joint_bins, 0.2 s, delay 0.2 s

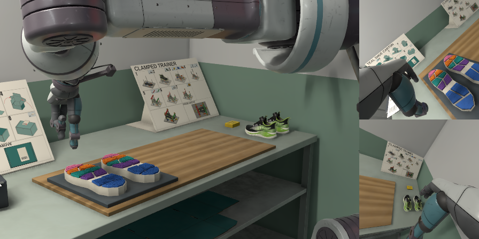R joints 72 48 -49 120 -130 96 -125, 650 -183 334, 0 0 -100, 100 0 0, 119, tips 21 -14 152, 30 130 154, 6 130 155. L joints 89 115 -98 126 60 -42 39, 382 620 185, 0 0 -100, -97 -26 0, 46, tips 21 -12 152, 21 -103 153, 9 -55 93. Torso joints 556. Base. Camera -872 719 539, 92 -30 -24, -31 -95 0

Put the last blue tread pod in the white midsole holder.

128 128 128 128 128 128 128 255 128 128 128 128 128 128 128 128 128 128 128 128 128 128 129 128 98 128 128 128 128 128 128 128 128 128 128 128 128 128
